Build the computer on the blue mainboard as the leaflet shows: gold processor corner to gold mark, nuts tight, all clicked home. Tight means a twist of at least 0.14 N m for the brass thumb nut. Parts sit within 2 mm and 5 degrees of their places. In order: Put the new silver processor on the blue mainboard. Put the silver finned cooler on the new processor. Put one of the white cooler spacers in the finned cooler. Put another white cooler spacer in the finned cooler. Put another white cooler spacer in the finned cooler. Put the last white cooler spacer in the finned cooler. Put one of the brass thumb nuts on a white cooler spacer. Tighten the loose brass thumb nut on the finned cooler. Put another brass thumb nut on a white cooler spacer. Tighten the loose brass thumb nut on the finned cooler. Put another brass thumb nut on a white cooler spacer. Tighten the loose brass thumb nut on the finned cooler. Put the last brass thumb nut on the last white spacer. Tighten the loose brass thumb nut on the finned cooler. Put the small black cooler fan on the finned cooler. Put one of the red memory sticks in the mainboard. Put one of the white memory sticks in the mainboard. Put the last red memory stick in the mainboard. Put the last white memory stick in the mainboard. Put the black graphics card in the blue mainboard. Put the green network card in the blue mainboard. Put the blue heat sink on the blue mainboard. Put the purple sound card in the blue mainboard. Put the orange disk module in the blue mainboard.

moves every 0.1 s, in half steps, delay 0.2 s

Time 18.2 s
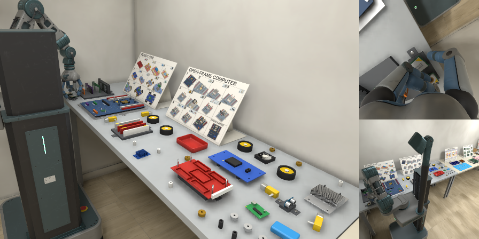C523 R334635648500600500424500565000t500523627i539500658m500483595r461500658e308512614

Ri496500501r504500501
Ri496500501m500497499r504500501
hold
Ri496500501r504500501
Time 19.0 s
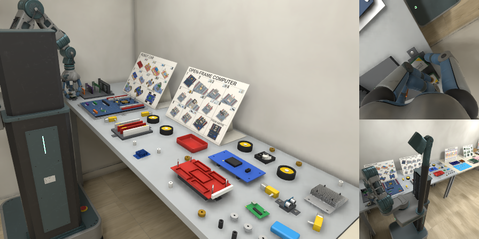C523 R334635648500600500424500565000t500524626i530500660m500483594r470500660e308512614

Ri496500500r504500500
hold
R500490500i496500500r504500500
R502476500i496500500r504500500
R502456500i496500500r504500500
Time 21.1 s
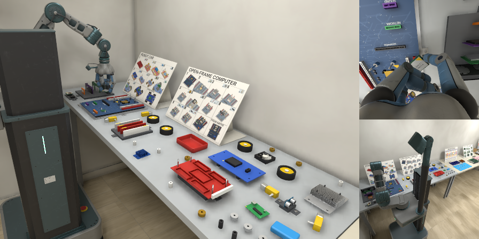C523 R394621641499600500533500594000t500524626i528500662m500483594r472500662e340516615

R587502462502556500500
R579504462502550500500
R567506463500544500500e545528489
R549518474500532498500e538524494
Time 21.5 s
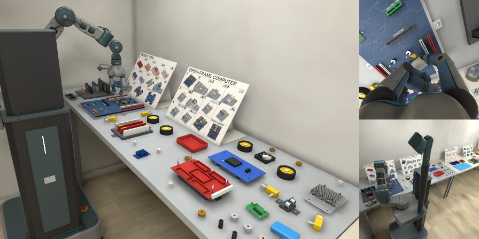C523 R412622633499600500568500573000t500524626i528500662m500483594r472500662e354520613

R528530484500518498500e528522498
R515528492500508498500e516514500
R506516497
R500506500500502500500
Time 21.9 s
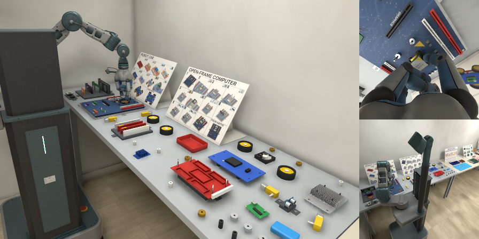C523 R420627629500600500579500561000t500524626i527500662m500483594r472500662e360525613

hold
R500500500
R500500500
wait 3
R500506500
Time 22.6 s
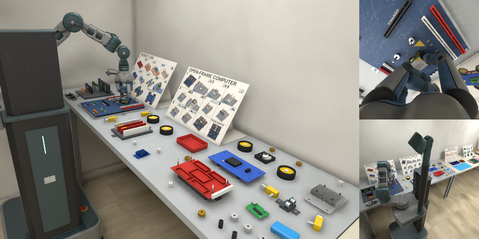C523 R420628629500600500580500560000t500524626i527500662m500483594r472500662e361525613

R500510500
R500512500
R500510500
R500508500
hold
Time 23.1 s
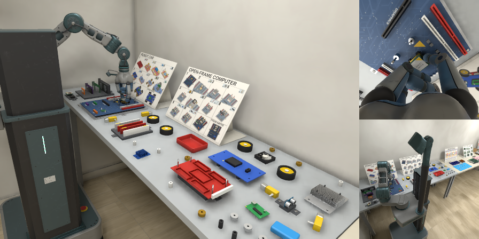C523 R420630629500600500580500560000t500524626i527500662m500483594r472500662e362526613

R498504500
R498506500
hold
hold
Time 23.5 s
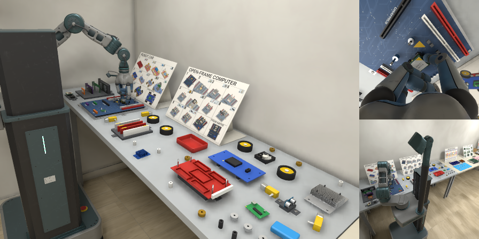C523 R420631629500600500580500560000t500524626i527500662m500483594r472500662e362527613

hold
R500500500
hold
hold
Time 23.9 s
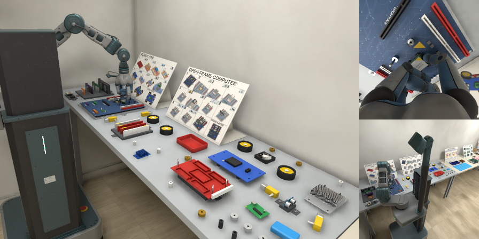C523 R420632629500600500580500560000t500524626i527500662m500483594r472500662e362527613

Ri504500500m500497499r496500500
hold
hold
Ri504500499r496500499
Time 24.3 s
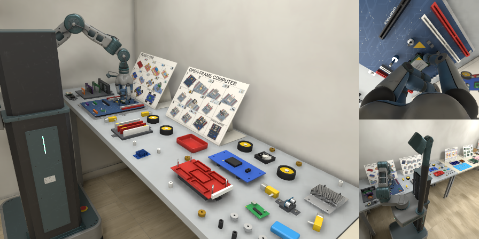C523 R420632629500600500580500560000t500524626i528500662m500483594r471500662e362527613

Ri504500499r496500499
Rr496500499
Ri504500499r496500499
Ri504500499r496500499
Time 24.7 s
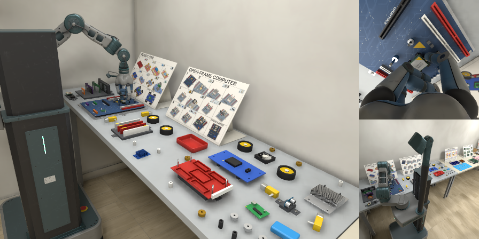C523 R420632629500600500580500560000t500524626i533500661m500484593r467500661e362527613

Ri504500499r496500499
Ri504500499r496500499
Ri504500499r497500499
Ri502500499r499500499
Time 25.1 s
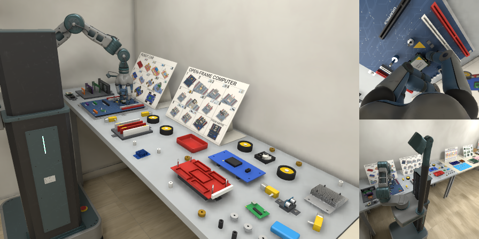C523 R420632629500600500580500560000t500524626i537500660m500484593r462500660e362527613

R500498500i500500499r500500499
R500488498i498500499m500497499r501500499
R500476498i498500499r502500499
R500460500i498500498r502500498
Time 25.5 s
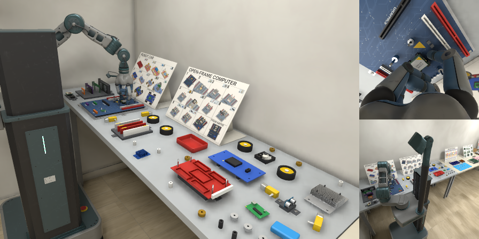C523 R420632629500600500580500560000t500524626i540500659m500484593r461500659e362527613

R500450500
R500458500i499500499r501500499
R500476500
R500490500
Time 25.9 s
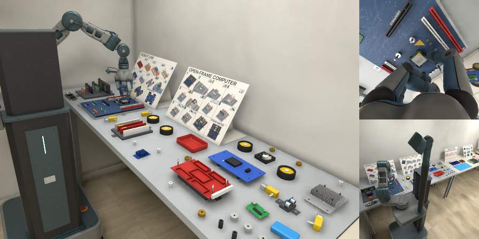C523 R420623629500600500580500560000t500524626i537500657m500484593r463500657e359523612

hold
hold
R500500500
R500500500500498500500t500490510i493500500m500504528r507500500
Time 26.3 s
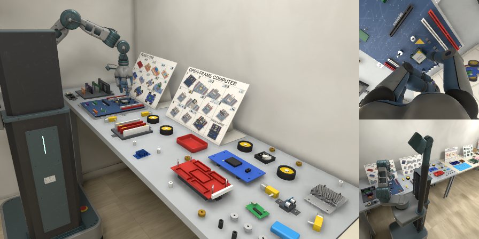C523 R420620629500600500580500560000t500524626i537500657m500484593r463500657e358522612

R498498502500492500500t500457528i505500500m500555564r495500500
R496498503500486500500t500430530i517500500m500561561r483500500
R493496505500472500500t500432519i526500500m500575554r474500500
R491494505500458500500
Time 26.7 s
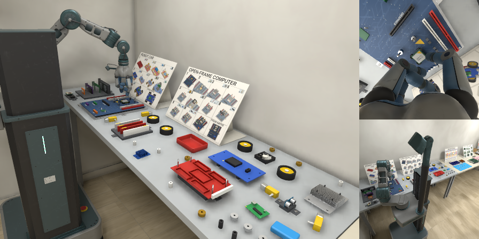C523 R420620629500600500576500565000t500486652i540500658m500502636r460500658e358522612

R489492508500448500500t500477501m500530505
R487492508500444500500t500491500
R489494506500452500500m500506500
R491496505500464500500
